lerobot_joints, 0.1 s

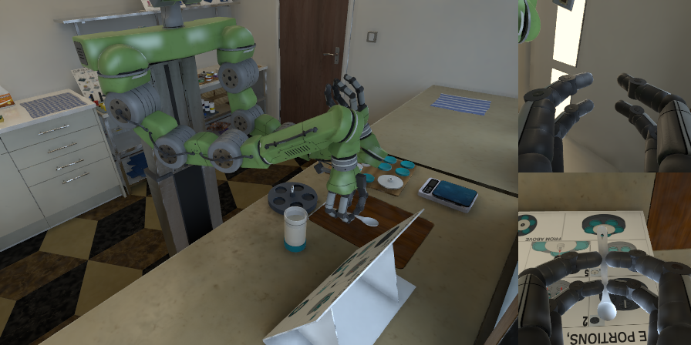R joints -25 46 36 36 125 138 62, 647 61 229, 16 4 -99, 0 100 4, 3, tips 18 -10 129, 18 9 129, -18 9 131, -18 -9 131. L joints 15 8 54 37 -63 147 -37, 442 285 487, -48 -18 86, 87 -18 45, 26, tips 18 21 147, 18 -21 147, -18 -21 147, -18 21 147. Torso joints 772. Base. Camera 936 -508 759, -62 57 -54, 70 72 -5
{"right_j1.pos": -25.3, "right_j2.pos": 45.6, "right_j3.pos": 36.0, "right_j4.pos": 35.5, "right_j5.pos": 125.5, "right_j6.pos": 138.1, "right_j7.pos": 62.3, "right_grip.pos": 2, "right_thumb_x.pos": 18.4, "right_thumb_y.pos": -9.7, "right_thumb_z.pos": 129.1, "right_index_x.pos": 18.4, "right_index_y.pos": 8.9, "right_index_z.pos": 128.9, "right_middle_x.pos": -18.4, "right_middle_y.pos": 9.3, "right_middle_z.pos": 131.1, "right_ring_x.pos": -18.4, "right_ring_y.pos": -9.0, "right_ring_z.pos": 130.7, "left_j1.pos": 15.4, "left_j2.pos": 8.4, "left_j3.pos": 53.5, "left_j4.pos": 36.5, "left_j5.pos": -62.6, "left_j6.pos": 147.5, "left_j7.pos": -36.9, "left_grip.pos": 21, "left_thumb_x.pos": 18.4, "left_thumb_y.pos": 20.9, "left_thumb_z.pos": 146.6, "left_index_x.pos": 18.4, "left_index_y.pos": -21.0, "left_index_z.pos": 146.8, "left_middle_x.pos": -18.4, "left_middle_y.pos": -21.0, "left_middle_z.pos": 146.8, "left_ring_x.pos": -18.4, "left_ring_y.pos": 21.0, "left_ring_z.pos": 146.8, "t1.pos": 772.1, "forward.pos": 0.0, "left.pos": 0.0, "turn_left.pos": 0.0}

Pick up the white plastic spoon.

{"right_j1.pos": -25.3, "right_j2.pos": 45.7, "right_j3.pos": 36.0, "right_j4.pos": 35.5, "right_j5.pos": 125.5, "right_j6.pos": 138.2, "right_j7.pos": 62.3, "right_grip.pos": 0, "right_thumb_x.pos": 18.4, "right_thumb_y.pos": -7.8, "right_thumb_z.pos": 127.9, "right_index_x.pos": 18.4, "right_index_y.pos": 5.0, "right_index_z.pos": 127.0, "right_middle_x.pos": -18.4, "right_middle_y.pos": 1.9, "right_middle_z.pos": 127.5, "right_ring_x.pos": -18.4, "right_ring_y.pos": -1.3, "right_ring_z.pos": 126.2, "left_j1.pos": 16.9, "left_j2.pos": 10.5, "left_j3.pos": 51.0, "left_j4.pos": 35.9, "left_j5.pos": -74.0, "left_j6.pos": 146.0, "left_j7.pos": -27.7, "left_grip.pos": 21, "left_thumb_x.pos": 18.4, "left_thumb_y.pos": 20.6, "left_thumb_z.pos": 146.7, "left_index_x.pos": 18.4, "left_index_y.pos": -21.2, "left_index_z.pos": 147.0, "left_middle_x.pos": -18.4, "left_middle_y.pos": -21.2, "left_middle_z.pos": 147.0, "left_ring_x.pos": -18.4, "left_ring_y.pos": 21.2, "left_ring_z.pos": 147.0, "t1.pos": 772.8, "forward.pos": -0.1, "left.pos": 0.2, "turn_left.pos": 0.0}
